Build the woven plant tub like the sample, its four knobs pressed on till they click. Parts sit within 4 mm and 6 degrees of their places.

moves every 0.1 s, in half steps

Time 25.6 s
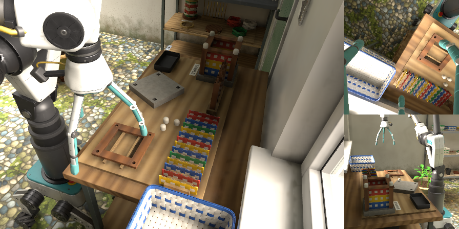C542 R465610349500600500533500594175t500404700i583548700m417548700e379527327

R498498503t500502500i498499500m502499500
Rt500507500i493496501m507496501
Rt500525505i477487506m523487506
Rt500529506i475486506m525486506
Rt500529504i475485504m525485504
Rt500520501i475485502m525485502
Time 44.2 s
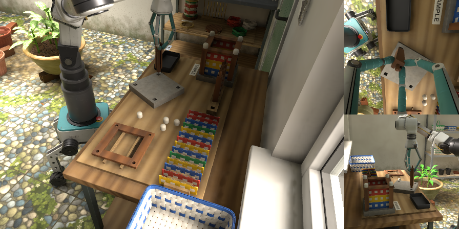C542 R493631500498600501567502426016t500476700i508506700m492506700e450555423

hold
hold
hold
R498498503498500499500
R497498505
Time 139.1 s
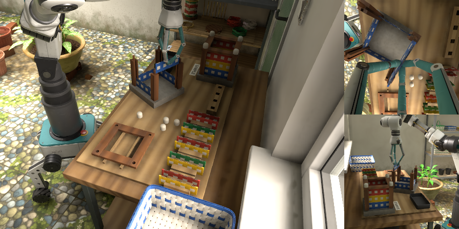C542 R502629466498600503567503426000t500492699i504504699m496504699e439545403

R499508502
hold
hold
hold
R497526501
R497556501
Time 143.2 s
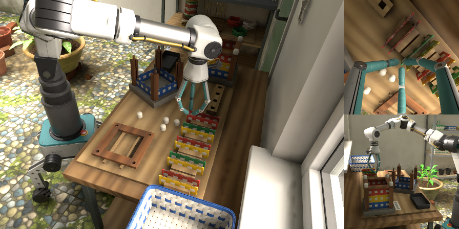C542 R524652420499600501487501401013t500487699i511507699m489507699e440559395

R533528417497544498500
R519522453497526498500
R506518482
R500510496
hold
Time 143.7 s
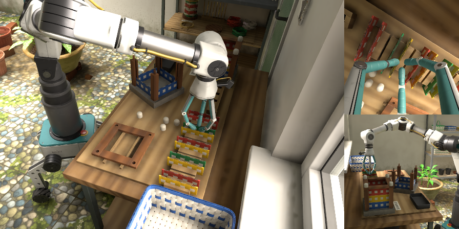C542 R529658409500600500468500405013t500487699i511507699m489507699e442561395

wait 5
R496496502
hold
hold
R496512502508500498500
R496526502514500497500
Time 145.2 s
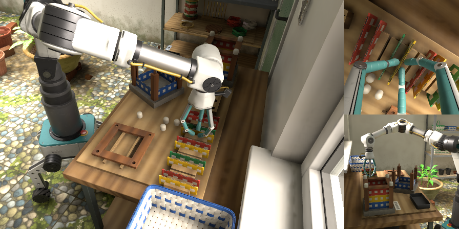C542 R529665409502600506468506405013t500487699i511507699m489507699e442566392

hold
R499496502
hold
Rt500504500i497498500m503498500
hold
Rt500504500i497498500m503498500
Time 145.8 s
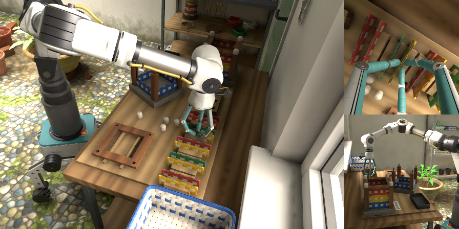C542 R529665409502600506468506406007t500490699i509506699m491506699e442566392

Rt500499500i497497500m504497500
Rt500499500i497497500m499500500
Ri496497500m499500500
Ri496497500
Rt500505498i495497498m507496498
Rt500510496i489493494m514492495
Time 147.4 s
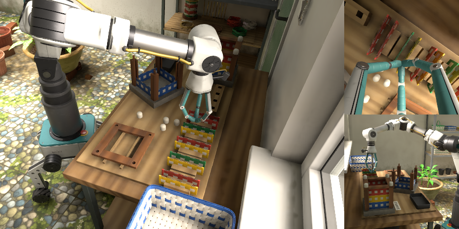C542 R526651415503600506474506404000t500494697i504502698m496502698e437561392

R454436577497472501500t500500502i498499501m502500502
R470460547499482502500t500501501m502499501
Rt500504501i497499500m504498500
Rt500501500i497499499m503499499
Rt500505498i492496497m508496497
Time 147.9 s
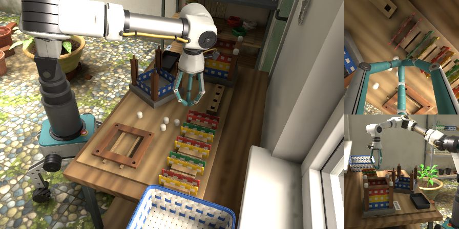C542 R520644424501600505487505401000t500493700i505503701m495503701e434558392

R497496501500500500500t500506497i491495496m509495496
Rt500506498
hold
Ri492496497m508496497
R496484502t500502499i496498498m504498498
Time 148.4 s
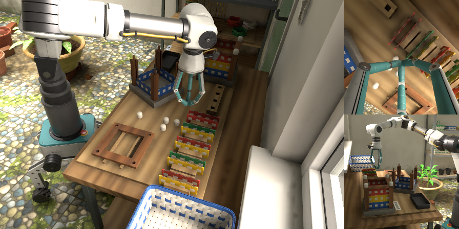C542 R520643424501600505487505401000t500494700i505502700m495502700e434558392

R498476499t500497500i502501499m498501499
R508490486497506501500t500493500i507504499m493504499
R518518466497514501500
R531550444495522501500
R538568432493526503500
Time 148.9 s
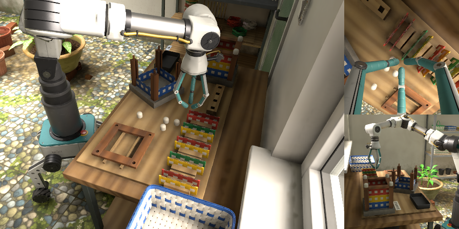C542 R522645420501600504481504402013t500487700i511506699m489506699e436558393

R538568432492526502500
R533560441493524500500
R521546461496516500500
R510532480
hold
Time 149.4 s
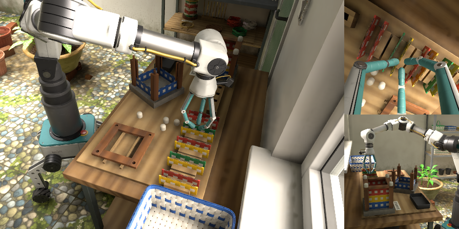C542 R529656409500600500468500405014t500487700i512506699m488506699e442561395

hold
hold
R496498502
hold
hold
R497508501507500497500
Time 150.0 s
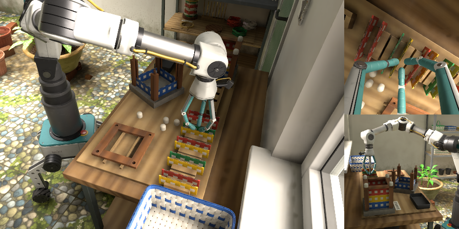C542 R529658409500600500467500405014t500487700i512506699m488506699e442562395

R497518501510500494500
R496528500510500494500
R496530500
R496528502504500498500
R498526503
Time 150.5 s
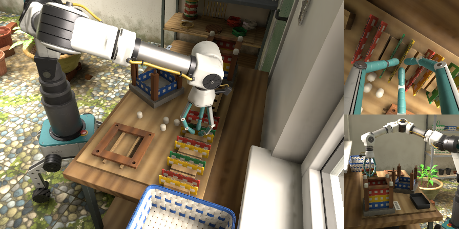C542 R529663409502600505467506406014t500487700i512506699m488506699e441566392

R496518502
hold
R497502501500500500500
hold
hold
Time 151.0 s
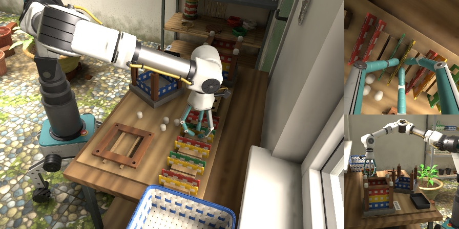C542 R529666409502600506467506406014t500487700i512506699m488506699e441567392

hold
Rt500505500i496498500m504498500
hold
Rt500505500i496498500m504498500
R496496502t500501500i495497500m504498500
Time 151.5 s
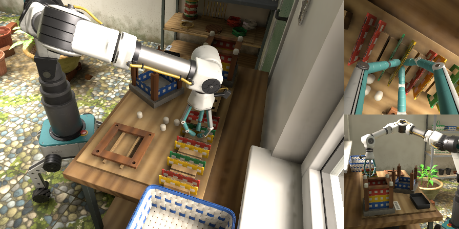C542 R529666409502600506467506406007t500490700i508505700m492505700e441567392

Ri500499500m504497500
Ri501500500m505497500
Rt500503499i498498499m501499499
Rt500508497i490494496m507495496
Rt500513495i484491493m513491493
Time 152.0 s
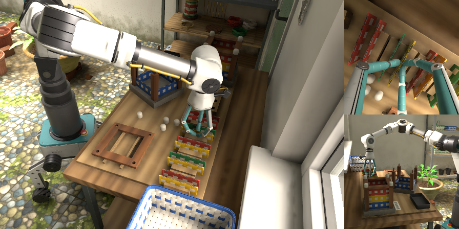C542 R529666409502600506467506406002t500491700i505504699m495504699e441567392

Rt500516494i483489492m517489492
R496490502
R497478501
R497464501t500514495
R497452501
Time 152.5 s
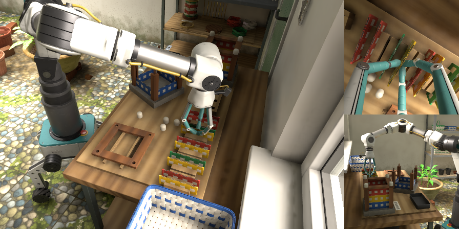C542 R529663409502600506467506406000t500492699i505504699m496504699e441566392

R492444509500496500500
R485438526500492500500
R471432548497484501500
R456424574497474501500
R443414596497464501500
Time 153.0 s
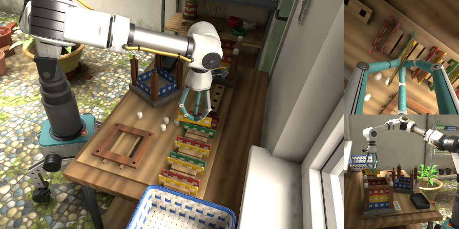C542 R525650417502600505476505403000t500492699i505504699m496504699e437561392

R432406613498458499500
R425402621498454499500e475466503
R425400625497454501500i485489493m515489493e479464508
R424400627499452502500e486460515
R424400627499452502500e491454523
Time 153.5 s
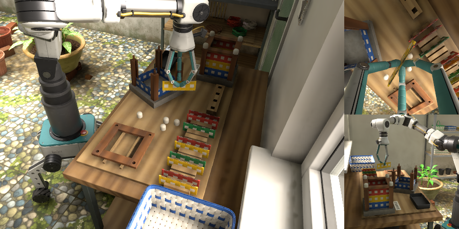C542 R511632440501600504507504400000t500492699i505503699m496504699e432553393

R419408631499452502500e494452526
R417424635499450502500
R415448642499448502500
R412470648499444502500
R412486648499444502500
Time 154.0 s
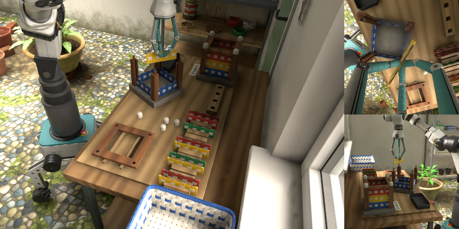C542 R494620467499600502541502409000t500492699i505503699m496504699e432542401

R415494642502446501500m514488493
R423498629502452501500
R435500608502460501500
R451504578502472501500
R470510547502482501500i484490492m516490492
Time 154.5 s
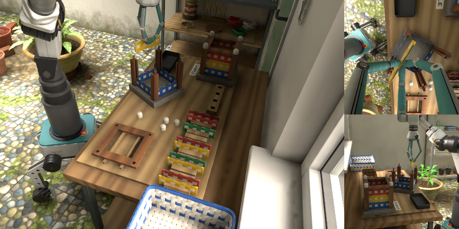C542 R481620489498600502566502425000t500492699i504503699m496503699e437534411

R485512521502492501500
R494510506
hold
hold
hold
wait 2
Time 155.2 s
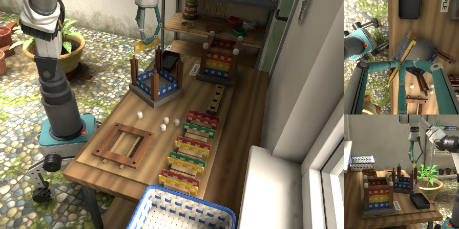C542 R480622491498600502567503426000t500492699i504503699m496504699e438534412

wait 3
R499500502
R499504502501502498500
R499506502
R499510502
R497510501
R497512501
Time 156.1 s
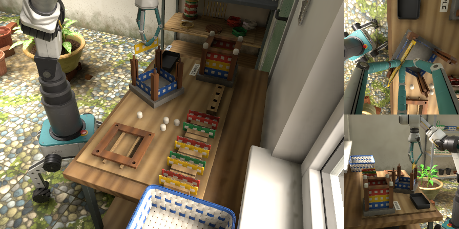C542 R481623490498600503567503426000t500492699i504503699m496504699e438534412

R497512501
R496512502
R498512503
R498512503500500500500
R499512502
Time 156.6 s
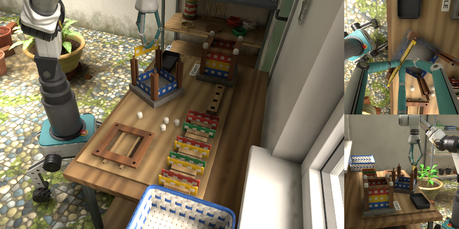C542 R481626490498600503567503426000t500492699i504503699m496504699e439535412

R497512501
R497512501
R496510502
R496510502
R498512503
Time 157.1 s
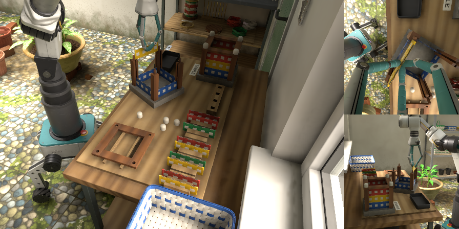C542 R480629490498600503567503426000t500492699i504503699m496504699e440536412

R499510502m515489492
hold
hold
hold
hold
R496526502
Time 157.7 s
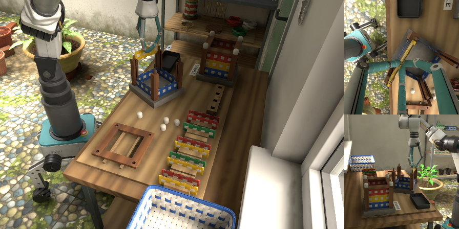C542 R481630490498600503567504426000t500492699i504503699m496503699e440536412

R496556502
R497584501
R499594502
R499580502
R496558502
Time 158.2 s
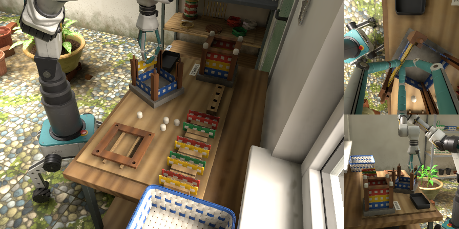C542 R481645490498600503567503426000t500492699i504503699m496503699e446539414

R496532502
hold
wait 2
Rt500511496i488492495m511492495
Rt500504499i496497499m504497499
Rt500499500i501500500m499500500
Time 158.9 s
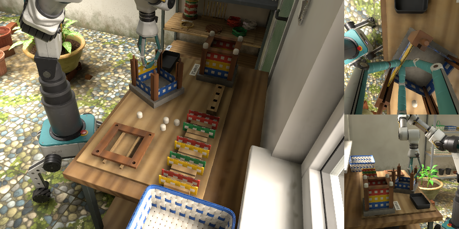C542 R480649491498600503567503426001t500491699i505504699m496504699e447540414

Rt500499500i501500500m499500500
Rt500498500i501501500m498501500
Rt500498500i502501500
Rt500497500i503502500m497501500
hold
Rt500500499i503501500m497501500
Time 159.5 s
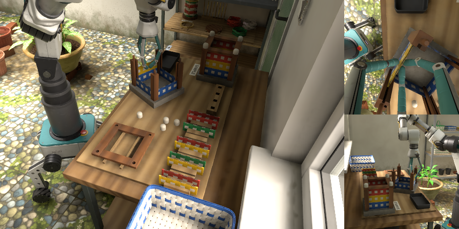C542 R481649490498600503567503426010t500487700i508506699m492505699e447540414

Rt500501500
R499496502i502500500m498501500
R499484502
R497468501
R498446499500502500500t500499500m499500500
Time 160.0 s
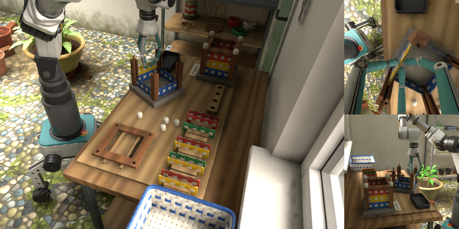C542 R481647490498600503567504426012t500487700i511506699m489507699e447540414

R502428489500504500500
R515420460500512500500
R530420427500524500500
R545426389497534501500e443530428
R554432367497542501500
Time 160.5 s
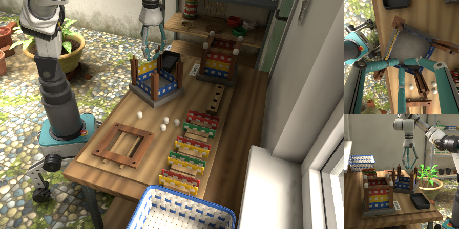C542 R486632479499600503556504417013t500486700i511506699m489507699e438540406

R560444352497546501500
R562462346497548501500
R562496346496548500500
R561528348495548501500
R563552349495546501500
